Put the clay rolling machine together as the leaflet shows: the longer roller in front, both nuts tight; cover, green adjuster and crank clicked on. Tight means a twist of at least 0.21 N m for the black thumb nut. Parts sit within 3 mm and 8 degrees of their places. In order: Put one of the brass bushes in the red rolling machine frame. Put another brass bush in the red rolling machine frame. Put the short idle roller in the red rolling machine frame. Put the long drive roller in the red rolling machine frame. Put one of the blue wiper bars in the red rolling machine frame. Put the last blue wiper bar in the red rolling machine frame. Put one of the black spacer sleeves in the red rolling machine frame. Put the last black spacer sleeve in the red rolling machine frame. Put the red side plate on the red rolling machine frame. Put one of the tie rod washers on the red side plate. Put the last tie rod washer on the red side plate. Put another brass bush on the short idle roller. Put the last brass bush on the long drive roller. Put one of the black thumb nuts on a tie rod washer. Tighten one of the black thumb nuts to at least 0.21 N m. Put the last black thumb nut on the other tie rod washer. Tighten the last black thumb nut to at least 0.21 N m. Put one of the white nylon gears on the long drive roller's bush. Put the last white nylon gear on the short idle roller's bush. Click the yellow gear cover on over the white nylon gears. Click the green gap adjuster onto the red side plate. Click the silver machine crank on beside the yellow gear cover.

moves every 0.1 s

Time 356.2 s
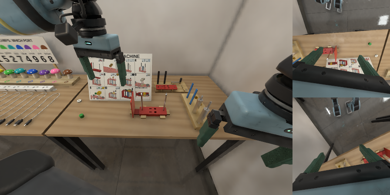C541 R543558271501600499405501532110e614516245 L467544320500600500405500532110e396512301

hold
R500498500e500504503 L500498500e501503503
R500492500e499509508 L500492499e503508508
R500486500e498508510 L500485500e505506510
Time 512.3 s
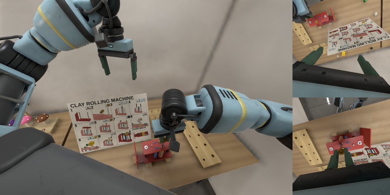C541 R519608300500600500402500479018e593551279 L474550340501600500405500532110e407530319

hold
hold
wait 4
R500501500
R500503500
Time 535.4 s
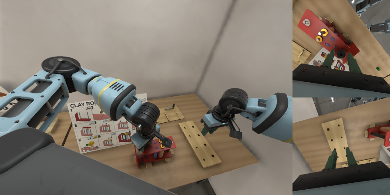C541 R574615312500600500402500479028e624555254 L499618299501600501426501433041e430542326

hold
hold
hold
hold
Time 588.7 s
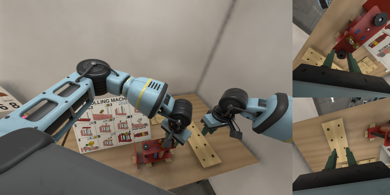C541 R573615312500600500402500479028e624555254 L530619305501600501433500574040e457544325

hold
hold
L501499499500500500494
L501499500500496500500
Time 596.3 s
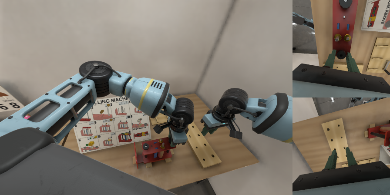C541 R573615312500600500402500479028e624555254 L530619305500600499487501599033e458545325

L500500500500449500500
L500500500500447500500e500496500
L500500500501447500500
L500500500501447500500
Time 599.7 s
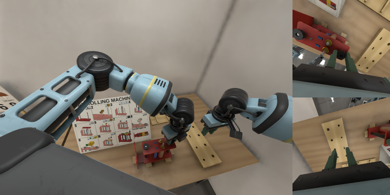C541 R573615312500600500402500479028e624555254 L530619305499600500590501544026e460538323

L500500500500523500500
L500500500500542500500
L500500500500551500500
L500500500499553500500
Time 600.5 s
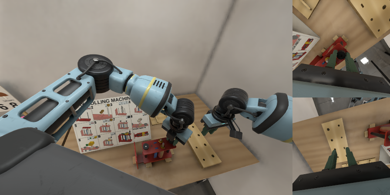C541 R574615312500600500402500479028e624555254 L530619305499600501563501422026e459540324

L500500500499554500500
L500500500500553500500
L500500500499552500500
L500500500499553501500e500500500
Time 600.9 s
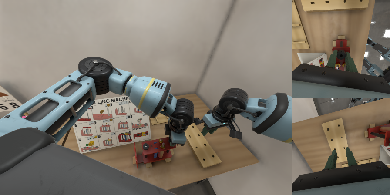C541 R573615312500600500402500479028e624555254 L530619305500600501486501401026e458542324

L500500501499553500500
L500500501499553500500
L500500501499553501500
L500500500499553501500
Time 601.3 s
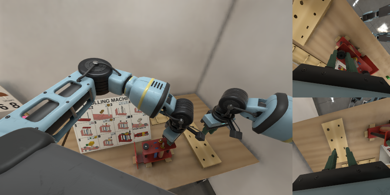C541 R574615312500600500402500479028e624555254 L530619306500600501419501442026e458543324

L500500500499553500500
L500500500499553500500e500500500
L500500500499553501500
L500500500500553501500
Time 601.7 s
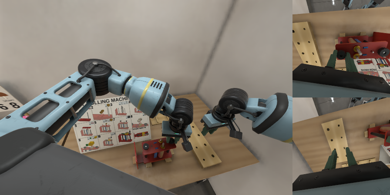C541 R573615312500600500402500479028e624555254 L530619305501600500402501519026e458544325

L500500500500553500500
L500500500499553501500
L500500500500553501500
L500500500500553500500e502499500
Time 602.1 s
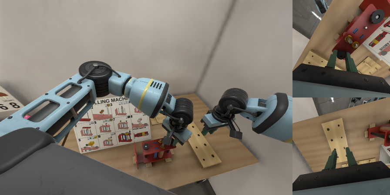C541 R573615312500600500402500479028e624555254 L530619305500600499447500584026e457545325

L500500500500553500500
L500500500500549500500
L500500500499530500500
L500500500500511500500
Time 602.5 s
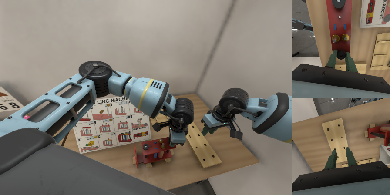C541 R573615312500600500402500479028e624554253 L530619305500600499509501600026e458545324

hold
hold
L501500500500500500510
L501501500500500500507
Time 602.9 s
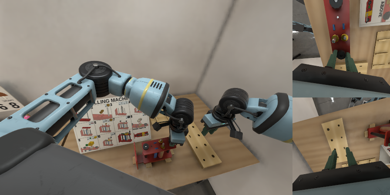C541 R573615312500600500402500479028e624554253 L530619305500600500511500599029e458545324

hold
hold
L500499500500488500500
L500499500500466500500
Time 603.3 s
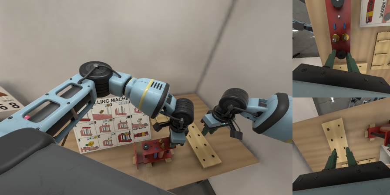C541 R573615312500600500402500479028e624555253 L530619305500600500504501600033e458545324

L500500501500452500500e500497500
L500501500500448500500
L500500500500447500500
L500500500500447500500
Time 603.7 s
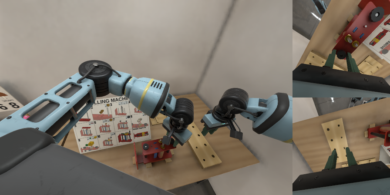C541 R573615312500600500402500479028e624554253 L530619305500600499433501574033e458544324

L500500500500448500500e501496499
L500500500500447500500
L500500500500447501500
L500501500500447501500
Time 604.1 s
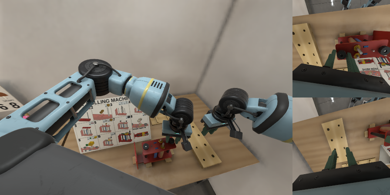C541 R573615312500600500402500479028e624555254 L530620305500600499400500502033e458544324

L500500500501448500500
L500499500501448500500e500495500
L499500500500447500500
L500500500500446500500
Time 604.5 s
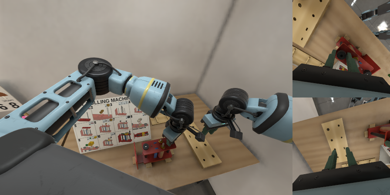C541 R573615312500600500402500479028e624555254 L530619305500600500429500430033e458542324

L500500501501447500500
L500500501501447500500e502495499
L500500500500447500500
L500500499500448500500
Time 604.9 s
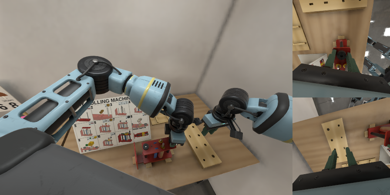C541 R573615312500600500402500479028e624554253 L530619305500600500503500400033e459541324

L500500500500447500500
L500500500500447500500e502495498
L500500500500447501500
L500499500501448501500
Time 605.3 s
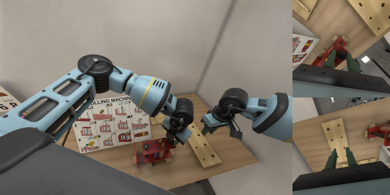C541 R574615312500600500402500479028e624554254 L530620306500600500574500433033e459540324

L500501500501447500500
L500500500501447500500
L499500500500447500500e502494499
L500500500500447500500
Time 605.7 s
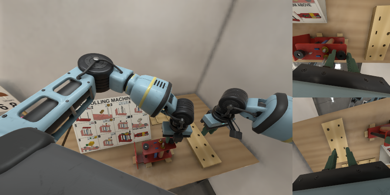C541 R573615312500600500402500479028e624555254 L530620306499600500600501508033e460538323

L501499499500460500500
L500499500500481500500
hold
hold
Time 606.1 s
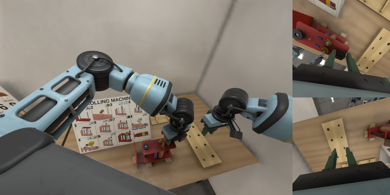C541 R573615312500600500402500479028e624555254 L530619305499600500590501544033e460537323

L500500500500500500483
hold
hold
hold
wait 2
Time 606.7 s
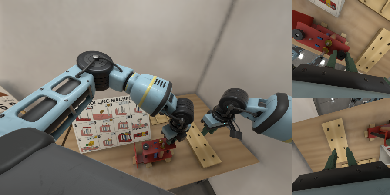C541 R573615312500600500402500479028e624555254 L530619305499600500590501544027e460537323

L501500500500512500500
L501500500500534500500
L501500500500548500500
L501501500500552500500
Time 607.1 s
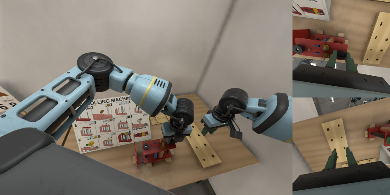C541 R573615312500600500402500479028e624555254 L530619305499600500600501501027e460539323

L501501500499553500500
L500501500499553500500e498502501
L500501500500553500500
L500501500500553500500
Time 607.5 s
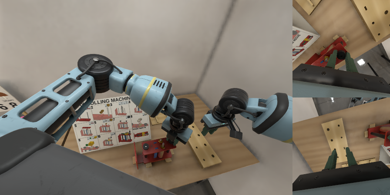C541 R573615312500600500402500479028e624555254 L530619305499600501570501428027e459540324

L500501500499553500500
L500501500499552500500
L500501500499553500500e498502501
L500501501499553500500
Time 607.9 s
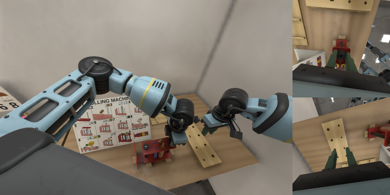C541 R573615312500600500402500479028e624555254 L530619305500600501496501400027e459541324

L500501501499554500500
L500501501499552500500
L500501501499553500500
L500501501499553500500e499501500
